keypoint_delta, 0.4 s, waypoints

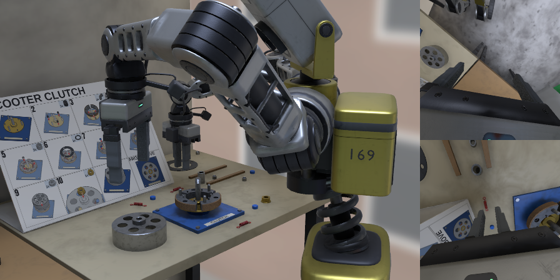R -87 535 1602, 0 100 -1, 71 -1 -70, 24. L -142 322 964, 0 100 0, -27 0 -96, 110. Base. Camera 618, 0 28 96, 100 1 0

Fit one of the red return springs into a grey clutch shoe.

R493541510501499503499500500 L500500500 B500500500
